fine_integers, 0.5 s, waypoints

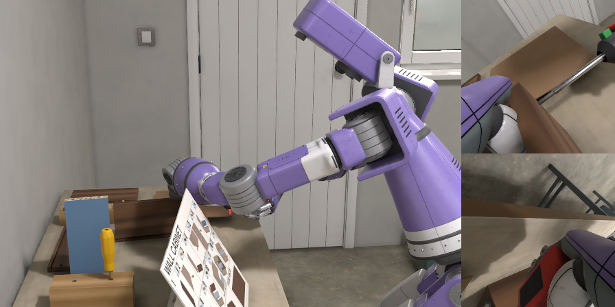R 481 -32 76, 82 57 -6, -49 65 -58, 34, tips 4 22 122, 27 66 125, 7 76 126, -13 66 121. L 620 76 39, -2 -2 -100, -49 87 -1, 11, tips 11 -30 124, 20 -57 125, 4 -56 123, -12 -54 120. Base. Camera -242 1607 791, 40 -87 -29, -91 -42 -1
48102,-3192,7560,-9398,13375,-98,3389,352,2206,12236,2724,6638,12487,662,7553,12556,-1325,6579,12116,62019,7594,3896,7920,-30163,209,1129,1078,-3022,12432,2023,-5708,12471,404,-5594,12321,-1207,-5380,12050,0,0,0

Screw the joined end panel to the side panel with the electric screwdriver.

46948,-3995,8065,-10419,12622,-1270,1978,2004,7104,9916,2042,4083,11400,477,5486,11909,-1161,5895,11923,61236,7208,1924,7840,-30452,227,0,1743,-5841,11416,2002,-4529,12015,421,-5362,12216,-1194,-5288,12012,2,-3,0
